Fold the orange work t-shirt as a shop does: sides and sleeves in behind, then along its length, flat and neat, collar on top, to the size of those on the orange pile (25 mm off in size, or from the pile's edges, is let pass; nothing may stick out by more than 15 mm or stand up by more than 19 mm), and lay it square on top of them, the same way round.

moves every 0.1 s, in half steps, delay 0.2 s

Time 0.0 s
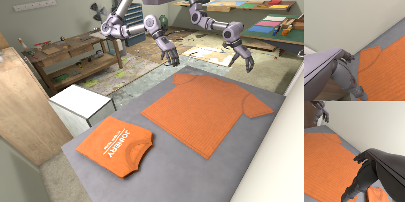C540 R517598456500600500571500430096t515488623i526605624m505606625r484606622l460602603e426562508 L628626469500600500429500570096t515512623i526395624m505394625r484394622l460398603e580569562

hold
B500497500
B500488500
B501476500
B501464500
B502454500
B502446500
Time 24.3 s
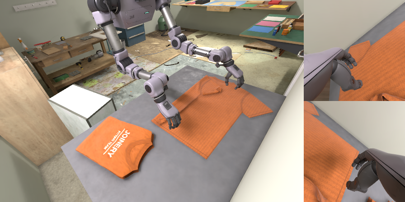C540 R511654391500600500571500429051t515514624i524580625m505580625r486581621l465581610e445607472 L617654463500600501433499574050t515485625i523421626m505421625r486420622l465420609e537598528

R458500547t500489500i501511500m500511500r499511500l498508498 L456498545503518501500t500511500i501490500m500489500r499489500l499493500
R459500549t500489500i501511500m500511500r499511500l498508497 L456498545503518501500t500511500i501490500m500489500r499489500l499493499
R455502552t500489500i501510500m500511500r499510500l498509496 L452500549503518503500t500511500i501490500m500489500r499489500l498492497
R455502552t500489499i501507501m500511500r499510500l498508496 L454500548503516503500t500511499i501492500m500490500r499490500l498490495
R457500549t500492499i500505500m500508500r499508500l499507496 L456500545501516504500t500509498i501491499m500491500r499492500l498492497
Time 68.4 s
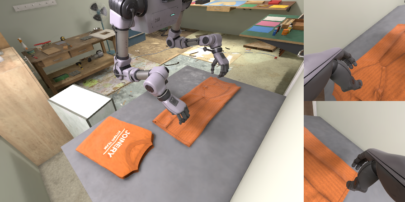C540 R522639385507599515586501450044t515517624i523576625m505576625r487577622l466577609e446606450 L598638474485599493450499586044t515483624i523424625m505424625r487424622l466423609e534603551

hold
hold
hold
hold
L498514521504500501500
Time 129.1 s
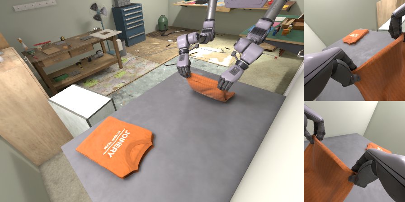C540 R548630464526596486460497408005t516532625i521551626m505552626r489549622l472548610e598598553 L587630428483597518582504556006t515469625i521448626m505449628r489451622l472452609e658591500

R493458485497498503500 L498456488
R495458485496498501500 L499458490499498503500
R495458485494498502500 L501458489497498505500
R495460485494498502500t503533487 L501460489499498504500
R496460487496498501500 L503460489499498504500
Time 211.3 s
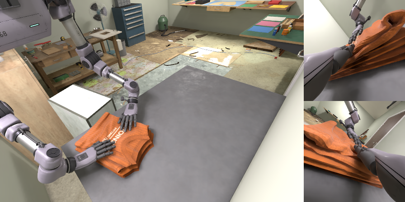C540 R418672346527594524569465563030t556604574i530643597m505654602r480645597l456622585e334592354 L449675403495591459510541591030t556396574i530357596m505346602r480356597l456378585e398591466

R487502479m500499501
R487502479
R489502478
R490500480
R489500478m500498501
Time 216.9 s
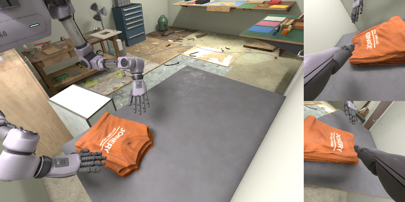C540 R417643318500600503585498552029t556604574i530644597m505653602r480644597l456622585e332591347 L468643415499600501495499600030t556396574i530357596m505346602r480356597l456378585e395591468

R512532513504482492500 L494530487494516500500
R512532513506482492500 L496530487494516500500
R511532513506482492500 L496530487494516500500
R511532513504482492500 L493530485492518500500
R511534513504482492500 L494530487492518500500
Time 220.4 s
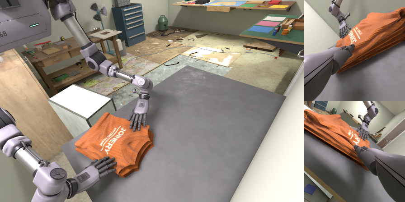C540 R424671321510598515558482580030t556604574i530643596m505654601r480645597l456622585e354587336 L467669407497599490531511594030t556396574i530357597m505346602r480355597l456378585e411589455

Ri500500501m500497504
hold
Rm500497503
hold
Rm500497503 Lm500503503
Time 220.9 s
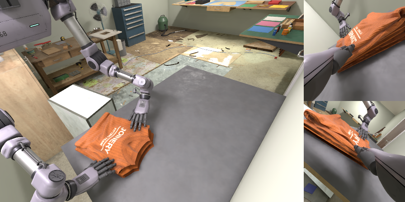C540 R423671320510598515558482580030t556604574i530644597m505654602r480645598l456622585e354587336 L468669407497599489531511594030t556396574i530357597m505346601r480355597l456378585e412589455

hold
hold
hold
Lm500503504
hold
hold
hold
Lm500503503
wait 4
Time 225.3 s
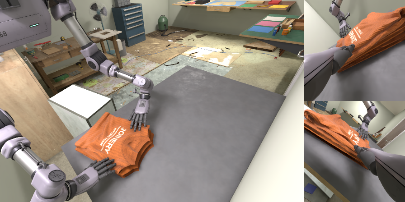C540 R423670320510598515558482580029t556604574i530644597m505653603r480645598l456622585e354587336 L468669407497599489531511594029t556396574i530357597m505348603r480355597l456378585e411589456

R499478503501500497500m500501498 L500482500498498501500m500499499
R501478502503500497500m500503497 L500482500496498501500m500497497
R501484510m500503497 L502486499494496502500
R501492525505502496500 L505492494494492502500m500498498
R501498537507504496500m500502498 L504500492492490502500
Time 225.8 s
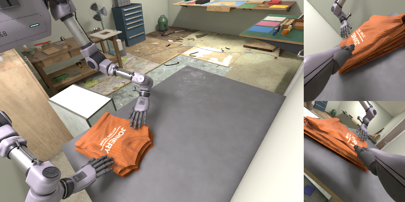C540 R423665320512598516558480579029t556604574i530643597m505653603r480645598l456622585e350588337 L468664407496599487529514595029t556396574i530357597m505348603r480355597l456378585e409589458

R500500540505504496500m500502497 L501504489492490502500
R502500539505504494500m500502497 L503502491492488500500
R502502539506504494500m500499500 L501502491490488501500
R500502540507502496500m500499501 L501504491490488501500
R502500539505502496500 L503504491492490500500
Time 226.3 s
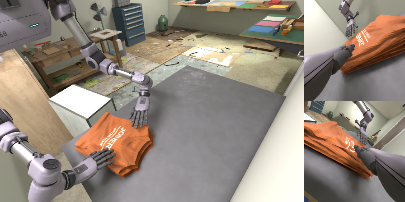C540 R424664330516596521559474576030t556604574i530643597m505655600r480645598l456622585e345590343 L469664404497598479520521596030t556396574i530357597m505346602r480356597l456378585e409590460

R502500541505504494500 L505502490492490500500
R502502541506504494500 L503502491492488500500
R500502540507502496500 L501502491490488501500
R502500539507502496500 L501504489490488501500
R502500541507504496500 L503504491492488502500
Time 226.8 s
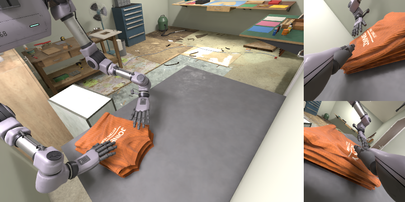C540 R424664341521594525560467573030t556604574i530643597m505654601r480645598l456622585e342592350 L470664401498596471509529595030t556396574i530357597m505346602r480356597l456378585e408590461

R501502542505504494500 L501504491492490502500
R501504531505504494500 L501506491492492500500
R499512517 L500512494494494500500
R499516504 L498514494
R502518499502500499500 L500516494497498499500
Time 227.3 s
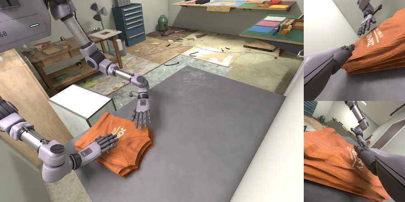C540 R424665351526592529561461569030t556604574i530643597m505654601r480645598l456622585e340592355 L470666399500593464500536593030t556396574i530357597m505346602r480356597l456378585e408590462

R501520502 L499518496497498499500
R499520503501500497500 L499516496
R499518503 L499516496496500501500
R500518500 L499518498
R502518499502502499500 L499518498498498501500
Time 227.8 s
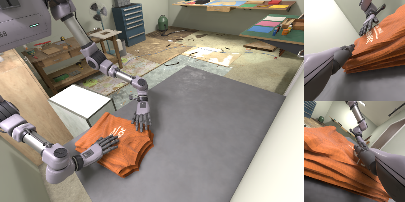C540 R424670351527591531560459568030t556604574i530643597m505654601r480645598l456622585e343592353 L470670397501592462499538592030t556396574i530357597m505346602r480356597l456378585e410589459

R499518503 L499516496497498499500
R499520503501500497500 L496518495497498499500
R501520502501500497500 L499516496498498501500
R500520500 L501516496498498501500
R499520503502500499500 L499518496496500501500
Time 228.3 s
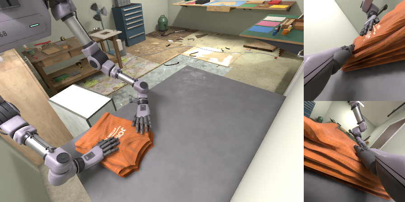C540 R425675352529590532560457567030t556604574i530644597m505654601r480645597l456622585e346591351 L470675396501591459498541591030t556396574i530357597m505346602r480356597l456378585e414588457

R499518503m500499501 L497516499
Ri500499501 L500508500
Rm500498502r500498503l500500501
Rt500500501i500498502r500497503
Rm500498503l500499502 Lt500500501
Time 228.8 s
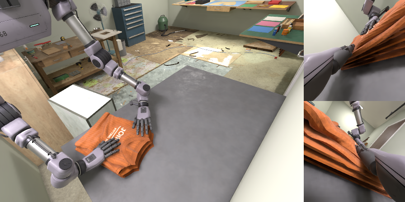C540 R425677352530589534560455566030t556604574i530644596m505654600r480646595l456622584e349591349 L470677395501590457497543590030t556396574i530357596m505346602r480355597l456378585e419586455

Ri500498502r500496504
Rt501499500i500498502 Lt499500501
Rt500500501m500497503l500500499 Li500501501
Ri500498502 Lm500501500
Rr500497504 L498504501502498499500t499499500
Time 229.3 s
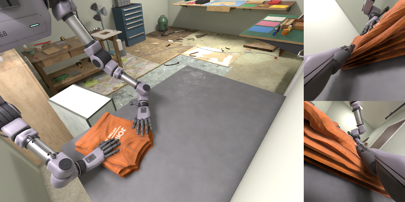C540 R425677352530589534559455566030t556604574i530643596m505654601r480645596l456623585e349591349 L470677395501590457497543590030t556396575i530357596m505346602r480355597l456378585e419586455

Rl500500499
Rt499501500r500496504l500500499 Lm500499500
Rl500500499 Lt500500499i500501502
Ri500499502l500501497 L499502503t499500500
Rt501500500l500501497 Lt499500500
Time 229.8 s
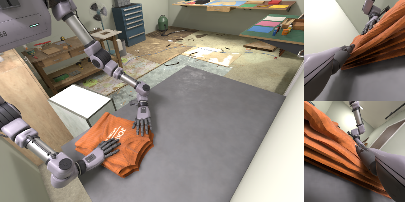C540 R425677352531589534559454566029t556604575i530643597m505653602r480645597l456621587e349591349 L470677395501590457497543590030t556396575i530357596m505346601r480355597l456378585e418586455

Rt500500499r500497504l500502496 Lm500501500
Rl499503495
Rt497501500m500498503l499503493
Rt494502501l499503493
Rt497501501r501496505l499503493
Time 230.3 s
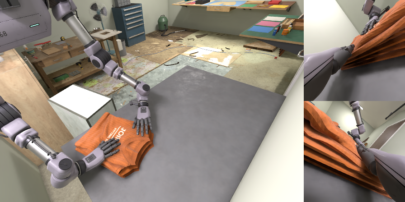C540 R425677352531589534559454566030t556604574i530644597m505654602r480645597l456623585e349591349 L470677395501590457497543590029t555396574i530357597m505347602r480355597l456378585e418587455

Rt500500501i500498502l500500501 Li500501501
Rm500497503l501497506 Lt501500500
Ri500498502r501495505
Rt502499500r501496504 Lt499500500
Rr501496504l500499502 Lt499500500
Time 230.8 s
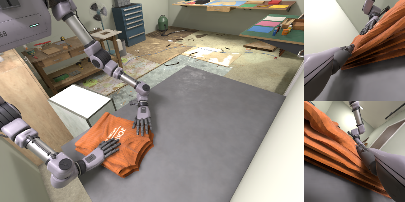C540 R425677352531589534559454566029t554604575i530643597m505654602r480645597l455625581e349591349 L470677395501590457497543590029t555396574i530357597m505347601r480355597l456378585e418587455

hold
hold
Rl500499501 Lt499500500
Rt502499500l500499501 Li500502501
Lt498500500
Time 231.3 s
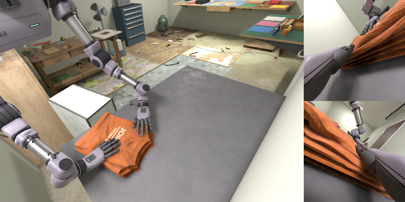C540 R425677352531589534559454566029t555604575i530643597m505653602r480645598l456623585e349591349 L470677395501590457497543590029t554396574i530357597m505347601r480355597l456378585e418587455

Rl500499501 Lt498499500
Lt497499500
Rm500498502l500499501
Rl500499501 Lt499500500i500501502
Lt499500500
Rl500499501
Lt498499500
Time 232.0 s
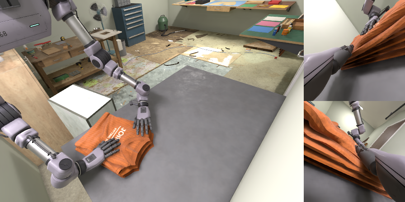C540 R425677352530589534559454566029t555604574i530643597m505653602r480645598l456622585e349591349 L470677395501590457497543590029t552395574i530357597m505347601r480355597l456378585e418587455

Lt500500501
Lt499499500
Rt502500499 Lt499500500
Lt499500500
Ri500499501 Li500501501
Rt502499500
R494506502 L498500501
R494494502 L497488503
R492484500495502506500t502499501 L497478503504500499500
R492476500l500499500 L495474504t501500500
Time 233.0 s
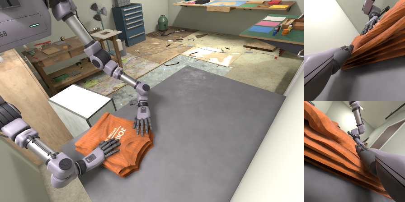C540 R425677352530589534559455567029t556604574i530643597m505653602r480644598l456622585e348591350 L470677395501590457497543590028t551395574i530357597m505347601r480356597l456378585e416587456

R494472500497500503500r500498502l500500499 L496470501502500499500t503500500i500499499
R498470501497500503500t498501500i500501500m500501499r500499500l500501499 L496472501502500499500t504501500
R498472501i500501499m500502498r500502498l500501500 L499472503503500501500
R498472501499500503500r500503497 L497472503503500501500
R494474500t501500500r500503497 L491476505502502499500
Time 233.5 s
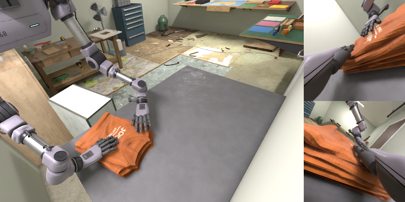C540 R424670352528591531561459567029t557603574i530643597m505652603r480641601l456622585e341592354 L469670396502592460497540591029t555396574i530357597m505347601r480356597l456378585e407590461

R484480503498500501500 L474484510502504499500
R473490506 L461490516502506499500
R467494508499500503500t499500500 L454492521500508500500
R471492507t498501500l500500499 L456492520500508500500
R471492507498500501500 L456492520502508499500
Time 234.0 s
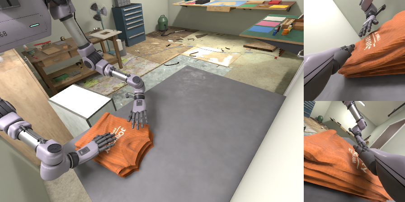C540 R419665353527592530562460568030t558603574i530643597m505653602r480645597l456622586e334592358 L463665399500592462500538592029t555396574i530357597m505347601r480356597l456378585e399591466

R471492507498500501500t499500500 L454494519503508501500
R469492508 L454494519501508502500
R471492509499500503500t499500500 L456492520500508500500
R471492509 L456492520502508499500
R469492510 L454492521502508499500
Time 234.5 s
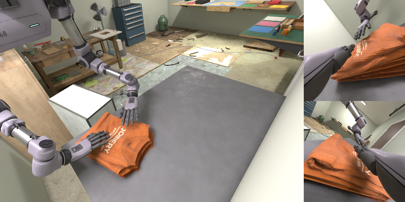C540 R412662354526592528562462568030t556604574i530643597m505653602r480645597l456622585e325592361 L451663404498593462507538592029t555396574i530357597m505347601r480356597l456378585e389591472

R470492505498500501500 L455492518500506500500
R470492505 L455492518500508500500
R471492507t501500500 L455492518503508501500
R471492507499500503500 L455494518503508501500
R471492509 L455494518500508500500
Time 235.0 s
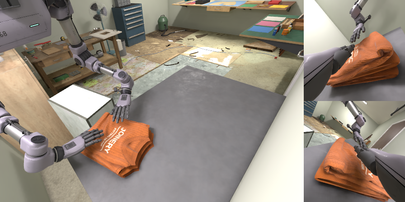C540 R404660356525593527563463569029t555604574i530643597m505653602r480645597l456622585e317590363 L439660409496593464514536592029t555396574i530357597m505347601r480356597l456378585e379590478

R469492510 L456492520500508500500
R471492507498500501500 L456492520503506501500
R473492506 L455492518502506499500
R471492507 L456492520502508499500
R475492506499500503500 L464494518500508500500
